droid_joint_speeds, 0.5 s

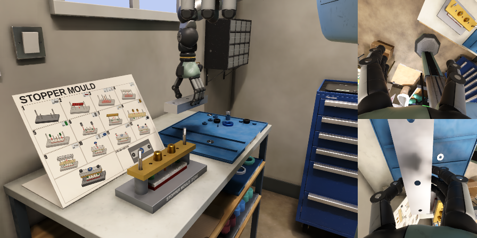R joints 95 62 -116 101 -67 0 -28, 478 -376 164, -2 4 -100, -92 40 3, 50, tips 0 -34 145, 23 33 147, 0 33 147, -23 33 147. L joints 151 49 -126 136 -74 36 -101, 374 239 446, 0 0 -100, 0 -100 0, 126, tips 0 76 145, 23 -74 147, 0 -74 147, -23 -74 147. Torso joints 928. Base. Camera 355 640 418, 14 -94 -31, -99 -15 1

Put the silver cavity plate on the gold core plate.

[-0.03, -0.43, 0.12, 0.30, -0.08, -0.11, 0.75, 0.72, 0.000, 0.000, 0.000, 0.000, 0.000, 0.000, 0.000, 0.000, 0.000, 0.000, 0.000, 0.000, 0.00, 0.00, 0.00, 0.00, 0.00, 0.00, 0.00, 0.00, 0.000, 0.000, 0.000, 0.000, 0.000, 0.000, 0.000, 0.000, 0.000, 0.000, 0.000, 0.000, -0.001, 0.000, 0.000, 0.000]
